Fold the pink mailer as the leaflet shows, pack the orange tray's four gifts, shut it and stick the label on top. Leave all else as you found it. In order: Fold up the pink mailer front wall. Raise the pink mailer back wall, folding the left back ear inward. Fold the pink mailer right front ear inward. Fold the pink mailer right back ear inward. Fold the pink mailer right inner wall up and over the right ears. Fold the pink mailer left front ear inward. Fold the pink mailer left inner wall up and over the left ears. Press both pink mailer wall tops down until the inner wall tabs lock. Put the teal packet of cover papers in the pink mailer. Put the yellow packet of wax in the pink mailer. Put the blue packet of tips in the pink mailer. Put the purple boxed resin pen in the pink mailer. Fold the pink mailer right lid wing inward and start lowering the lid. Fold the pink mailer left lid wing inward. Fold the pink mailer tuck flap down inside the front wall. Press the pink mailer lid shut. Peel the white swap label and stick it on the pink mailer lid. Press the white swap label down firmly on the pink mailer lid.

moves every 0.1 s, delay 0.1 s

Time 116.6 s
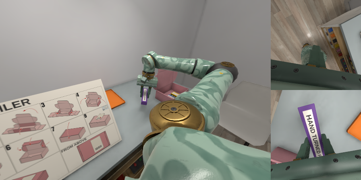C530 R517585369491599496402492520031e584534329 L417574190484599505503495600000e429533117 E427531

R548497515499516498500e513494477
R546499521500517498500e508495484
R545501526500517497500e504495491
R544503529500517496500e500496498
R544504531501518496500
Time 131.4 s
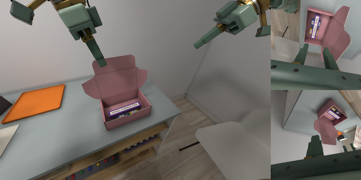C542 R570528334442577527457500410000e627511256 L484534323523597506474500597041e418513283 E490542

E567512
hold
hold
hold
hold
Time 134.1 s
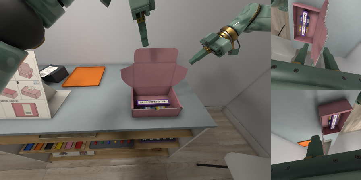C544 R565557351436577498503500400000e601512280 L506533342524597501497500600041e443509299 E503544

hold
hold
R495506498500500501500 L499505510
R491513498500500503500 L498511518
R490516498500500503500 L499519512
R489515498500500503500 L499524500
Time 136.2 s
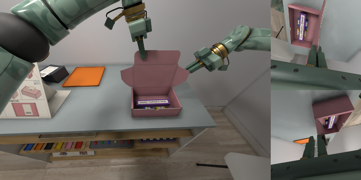C544 R556568343427568498502500400004e611517273 L506547342524597501498500600002e437518303 E503544

R474503490500499506534 L500502501500499500500
R473503494499499506500
R474503498499500505505 L500502501
R476502502500500504500
R479502505500500503492
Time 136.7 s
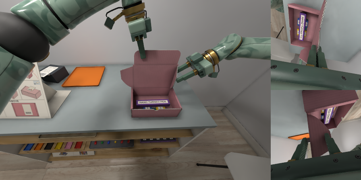C544 R543570339420560497503500400047e611519275 L506547342524597501497500600002e437518303 E503544

R485501508500500503500
R490502508
R495501505500501501500
hold
hold
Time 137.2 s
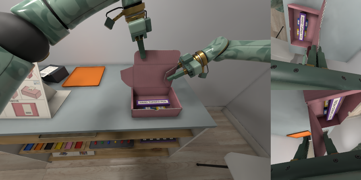C544 R537571342418557497503499400039e608521279 L506547342524597501497500600002e437518303 E503544

R500499500501500500461
hold
hold
hold
hold
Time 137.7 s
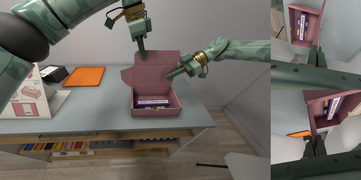C544 R537570342418557497504500400008e607521279 L506547342524597501497500600002e437518303 E503544

hold
hold
R501500501
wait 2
L500501500
L500500500500500500528
L499499499
R501500501
L500499499
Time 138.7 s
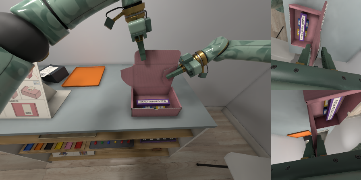C544 R537570342418557497503500400008e608521278 L505547342524597501497500600030e437518302 E503544

L497500500500500499500
L478499500500500496500
R500500499500500500500 L458499501500501492500e452515500
L453502507500501489500e451523499
L460509513500501488493
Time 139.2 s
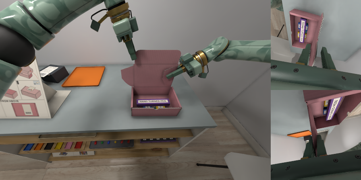C544 R537570342418557498503500400008e608521278 L491547344534594501498500600030e421524302 E503544

L473519516500500488500
L484528516500500488481
R500500500 L494535509500500491500
L501536499500500494491
L503527485500500496500
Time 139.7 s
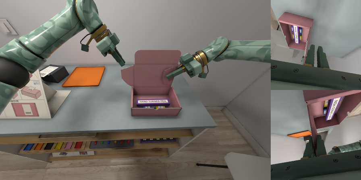C544 R537570342418557497503500400008e608521278 L483561349550586501499500600000e410538301 E503544

L502514474
L506505468
L513502467
L522501472
R500500500501502500500 L526501480
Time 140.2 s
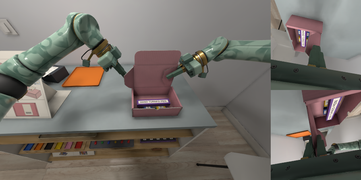C544 R537571342418557496505500400008e607521279 L489567334553585502498499600000e404548298 E503544

R501501496507502500500e513503489 L518503485501501500500
R501502492514502500500 L506506488503500500500
R500503489517501501500 L501507490504500499500
R499504489518501501500 L500508491504500500500
R500504489517500500500 L500508491504500500500
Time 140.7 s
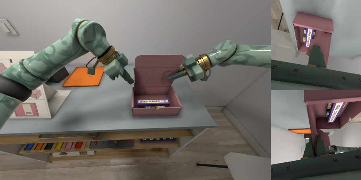C544 R537571338418556512503525403008e616523271 L494570328553585506498494600000e403551298 E503544

R500505489517500500500 L500509490504500500500
R500506489517500501500 L500510490504500500500
R500507489517500501500 L500511491504500500500
R500507490517500500500 L501511492504500500500
R500508490516500500500 L501511493504500500500e497511496
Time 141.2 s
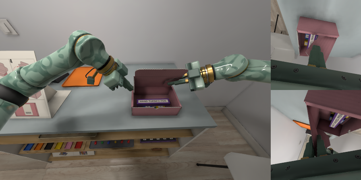C544 R538574334418549528502553415008e623527263 L494575323553584513498486599000e401554296 E503544

R500508491516500501500 L501512493504500500500
R499508491515500501500 L500512494504500500500
R499505494509500500500 L500507497503500500500
hold
hold
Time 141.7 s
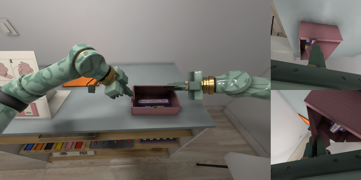C544 R537577330418541540502572431008e628534256 L494581321553583518498480598000e399558294 E503544

hold
L491483502497501505500
L482465505495501510510
L487456504497499513500
L497454501500498513530
L509457500501499512500
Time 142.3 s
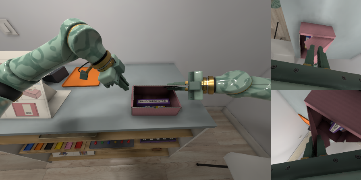C544 R537577330418541540502572430007e628534256 L489566322540591514500484599025e404540298 E503544

L518463501501499510526
L529475505501499507500
L539486508501499504516
L545492509501499503500
L545495508501500502508
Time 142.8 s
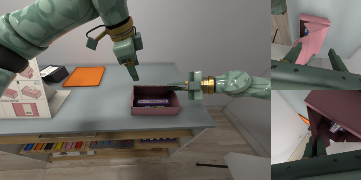C544 R537577330418541540502572431007e628534256 L504551325526595516501483599075e426523303 E503544

L536502503
L524509497500500500507e522507503
L512516492498499499500
L504523489495500499506
L500526491493500500500
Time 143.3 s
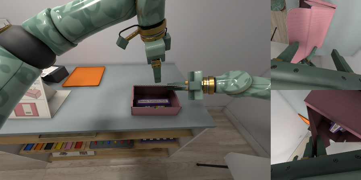C544 R537577330418541539502572431008e628534256 L518555324524596514501486599096e437526305 E503544

L499529495491500500507
L500531500490500500500
R501498501499500501500 L500530503489500500504
L500528506490500500500
R500498500 L500525508490501500500
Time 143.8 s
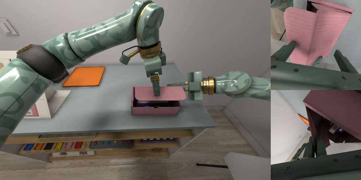C544 R537577330418541539503573431008e628534256 L518570323524597495500506600107e438536306 E503544

L499519508491501500500
R500498499 L499514506492500500482
L500510504492500500500
L500507503493500500500
L500503502497500500500
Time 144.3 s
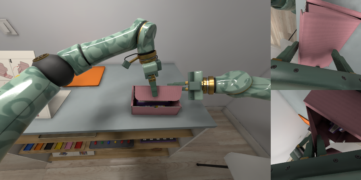C544 R538577330418541540502572431008e628534256 L518577325524594476501525597090e442540306 E503544

hold
L500502501500500500500
hold
hold
hold
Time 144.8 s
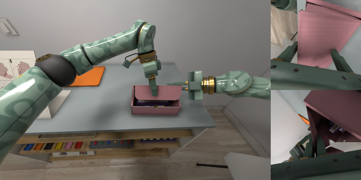C544 R538577330418541540502572431007e628534256 L518577326524594474501526596090e442539306 E503544

L500504501
R499500497 L500505502500499500497
R501502495 L500505502
R503505493499500500510e503499494 L500504501500500500497
R508506492499500500506e503499493
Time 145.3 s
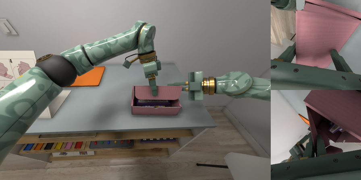C544 R538577330418540541502573431009e629534255 L518578326524594475502526597085e443540306 E503544

R513506492499499500525e505501489
R517503495e506500487
R522501494499499499528e506499485 L497503502500499501500
R524495496e507500482 L498506499504499500500
R527492495500500500503e507502479 L499508498508499500500
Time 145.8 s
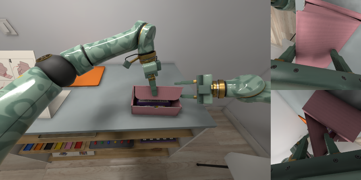C544 R546578326418541540502572431045e631534249 L518578326524594476502524597085e442540306 E503544

R531490493 L499510497510499500500e490509500
R531490493 L499510497511499500500e490510500
R520494496 L498510498510500500500
R506497498500500499497 L498510498510500500500
L498510498509500500500
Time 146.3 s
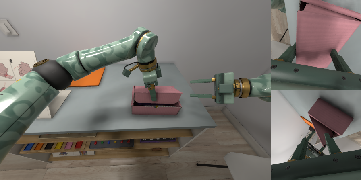C544 R560574324418541540502572431045e635537238 L518583325525597499501501600085e436544307 E503544

L499509497506500500500
L499507496502500501500
R500500500 L498506494498501502504
L498505492494501504500
L499505493491501504507
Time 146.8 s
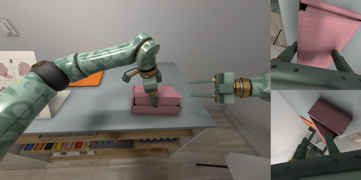C544 R560574324418541540502572431045e635536238 L518585323522597504502496600091e436544307 E503544

L500505494490501505500
L500503495490501505505
L500502496490501505500
L500503497491500505500
L500503498493500504500
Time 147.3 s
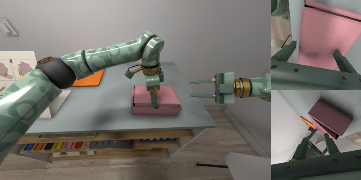C544 R560574324418541540502572431045e635536238 L518585321513598488502512599103e442541306 E503544

L500504498494501502500
L499506498495501501500
L500506498496501501503
L500505498497500501500
hold
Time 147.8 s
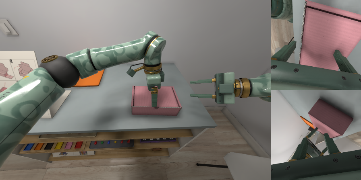C544 R560574324418541540502572431045e635537238 L518586321510598483503517599106e445540306 E503544

hold
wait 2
R503498501494502505500 L500503499
R507497502488505510500 L500502499
R508497502486506511500 L500501499
R508497501486506511500 L500500499
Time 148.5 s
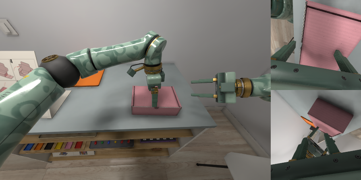C544 R562573324416538539492563423045e635537237 L518586321510598483502517598106e445540306 E503544

R508497501486506511500 L500499499
R508497501486506511500 L500498499
R508497501487506511500 L499497499
R508497501487506511500 L499495499
R507498501486505511500 L500488499
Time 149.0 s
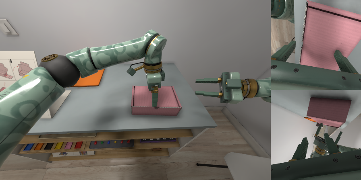C544 R566572325414530541471538412045e635538235 L517585321510598481502519598106e445539306 E503544

R508498501486505511500 L499480499
R508497501487506511500 L491477498504500501500
R508496501487506511500 L482479497508500503489
R508497501486506511500 L474483495512501504500
R508497501486506511500 L468486493515501504468e469487498
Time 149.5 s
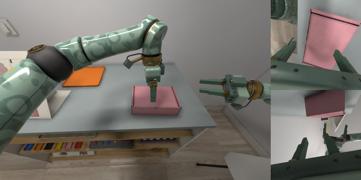C544 R571571326413522543457506410045e636539234 L512574320507599490502510599095e438531306 E503544

R507497501486506511500 L465488493517501505500e467486496
R508497501486505511500 L466489494516501505460e472486495
R509497502487505511500 L479493496510500503460e483490496
R509498502487506511497 L493497498503500501467
R509498502486506511500
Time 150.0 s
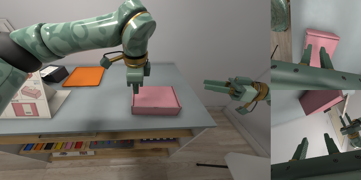C544 R576569327414515548450472418045e636540232 L498569317501599515504485599008e426525304 E503544

R508497502486506510500
R508497502487506510500 L500500500
R508497501487506511500
R509498501486506511500
R508498501486505511500
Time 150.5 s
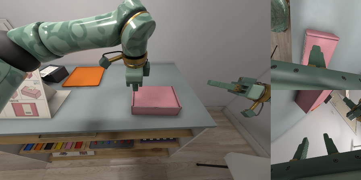C544 R580568328417511555450442436042e636542229 L498569317501599514504486599000e426525304 E503544

R508497502487506511500
R509497502487506511500
R509498501486506511500
R509498501486506511500
R509498502486505511500
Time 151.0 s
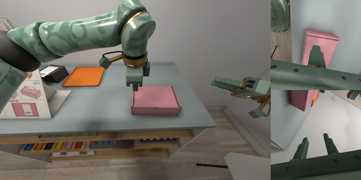C544 R585567329422509561459418460042e637544225 L498569317501599514504486599000e426525304 E503544

R508498502486505510500
R508499502486506510500
R509498501487506511500
R509498501487506511500
R509498502486506511497
